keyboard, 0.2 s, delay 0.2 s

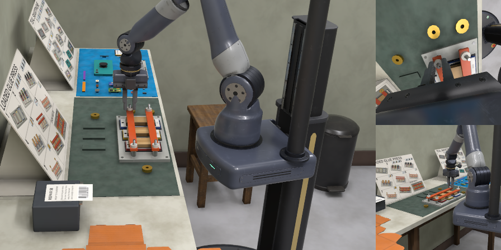R -137 841 1838, 1 100 0, 99 -1 13, 19. Base. Camera 900, 3 44 90, 100 -7 0

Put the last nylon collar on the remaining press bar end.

> z15
